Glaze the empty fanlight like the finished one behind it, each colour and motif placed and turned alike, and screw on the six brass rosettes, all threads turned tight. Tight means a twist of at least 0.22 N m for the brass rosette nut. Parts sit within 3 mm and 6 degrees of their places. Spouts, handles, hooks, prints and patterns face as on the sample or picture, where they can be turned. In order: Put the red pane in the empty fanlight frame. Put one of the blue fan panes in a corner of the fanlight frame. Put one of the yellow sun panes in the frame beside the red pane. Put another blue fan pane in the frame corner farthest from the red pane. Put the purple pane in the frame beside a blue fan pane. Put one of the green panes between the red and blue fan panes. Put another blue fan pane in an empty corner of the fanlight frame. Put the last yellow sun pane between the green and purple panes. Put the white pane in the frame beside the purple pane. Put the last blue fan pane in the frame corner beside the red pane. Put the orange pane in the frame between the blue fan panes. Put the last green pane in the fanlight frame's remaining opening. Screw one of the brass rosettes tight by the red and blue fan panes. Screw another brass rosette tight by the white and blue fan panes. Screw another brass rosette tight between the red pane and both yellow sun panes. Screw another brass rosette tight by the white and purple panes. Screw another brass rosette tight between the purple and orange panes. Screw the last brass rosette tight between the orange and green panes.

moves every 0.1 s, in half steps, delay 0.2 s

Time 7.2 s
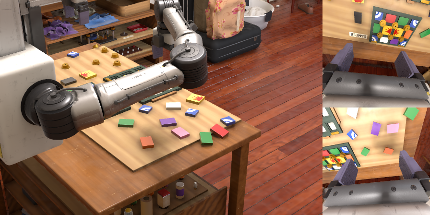C529 R504682655500600500563500422094e518649575 L418668722500600500563500422094e338636715

hold
B500500497
B500500489
B500501478
B500501467
B500501457
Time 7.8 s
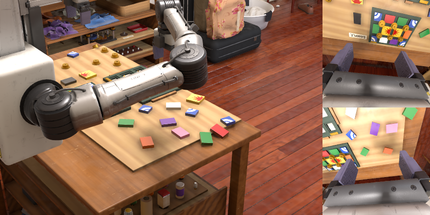C529 R506682651500600500561500421094e518649571 L422668721500600500561500421094e342636716

B500502447
B500502438
B500502431
B499502426
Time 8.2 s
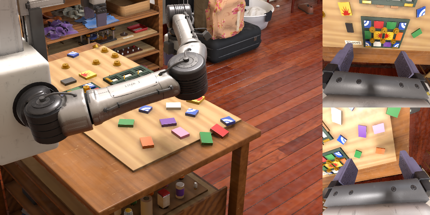C529 R515682634500600500548500412094e515649553 L443668715500600500549500413094e363636722

B499503421
B499503418
B499503418
B499502418
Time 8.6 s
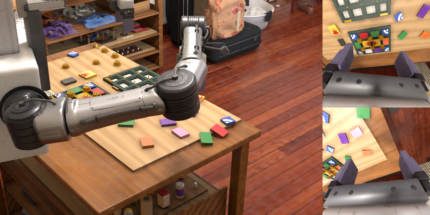C529 R524682605500600500528500404094e506649526 L472668700500600500528500404094e395636725

B499502420
B499502423
B499502428
B499502435
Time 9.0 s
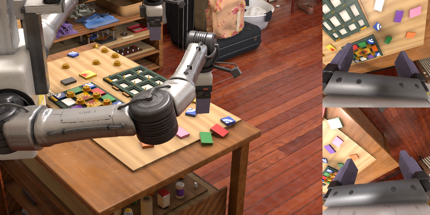C529 R526682569500600500502500400094e490649501 L500668675500600500502500400094e428636720

B499502443
B499501452
B499500462
B499500472
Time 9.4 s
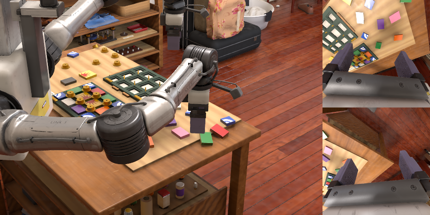C529 R523682550500600500487500401094e475649485 L512668659500600500488500401094e452636711

B499501483
hold
hold
hold
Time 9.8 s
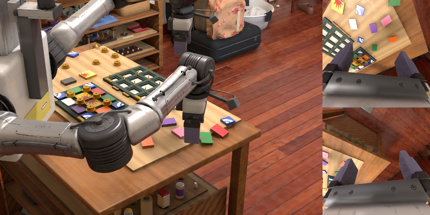C529 R520682543500600500482500402094e469649480 L516668652500600500482500402094e459636708

hold
hold
hold
R489492490 L509516496501504502460
